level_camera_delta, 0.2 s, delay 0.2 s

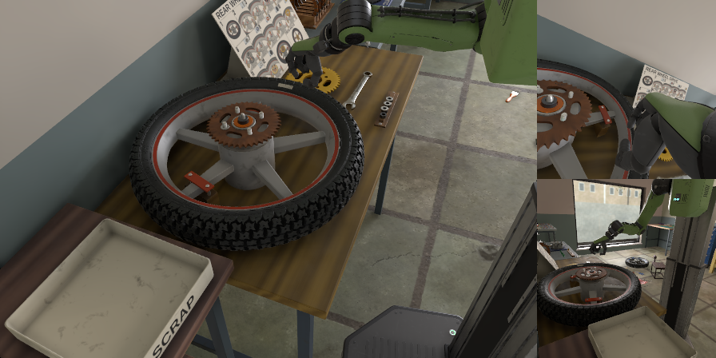R 46 572 913, -15 99 2, -58 -10 81, 12, tips 17 28 106, 18 66 108, 6 43 74, -10 40 66. Base. Camera 777, -4 70 71, 100 6 0

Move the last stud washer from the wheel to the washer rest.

R413487456498481494501t500500500i500500500m500500499r500500500 B500500500
